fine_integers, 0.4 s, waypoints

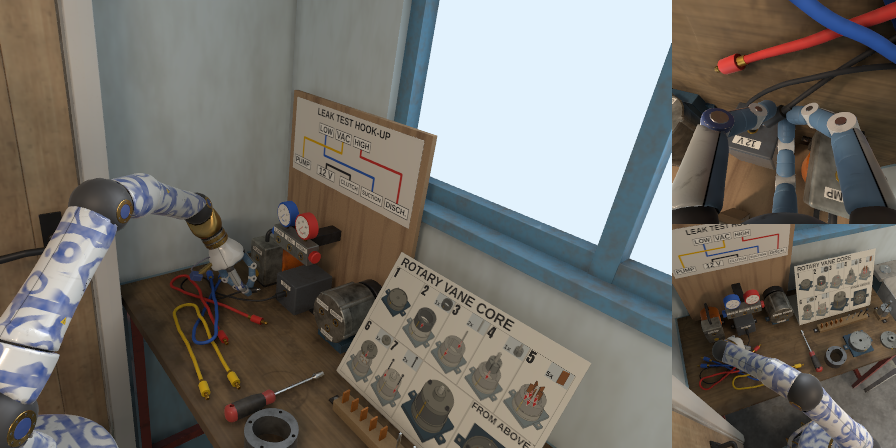R 660 177 858, 38 -30 -87, 60 80 -1, 8, tips 0 -17 146, 8 7 144, -6 7 144. Base. Camera -35 -638 1536, 72 56 -41, 65 -75 10
65970,17711,85776,8377,25174,-2346,845,0,-1723,14632,767,728,14382,-602,652,14359,0,0,0

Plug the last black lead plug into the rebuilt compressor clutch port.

63397,11081,86704,6336,25975,-1364,19,0,-212,13877,-492,-270,13524,656,-341,13443,-2,2,1
